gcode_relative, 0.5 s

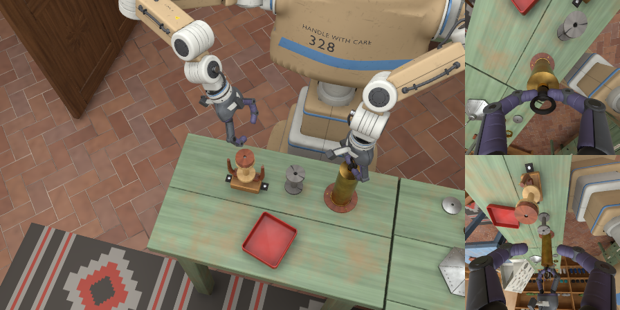R 347 -199 250, 8 47 -88, -99 17 0, 43, tips 0 -30 130, 0 29 131. L 364 78 204, -1 0 -100, -81 -59 0, 12, tips 0 15 130, 0 -14 130. Base. Camera 936 -16 1292, -43 -18 -88, -27 96 -6

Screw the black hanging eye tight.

T1 G91 G1 X0.0 Y0.0 Z0.0 A0.0 B0.0 C0.0 S42.8
T2 G91 G1 X0.0 Y-0.6 Z-0.1 A0.1 B-0.3 C-38.4 S0.0
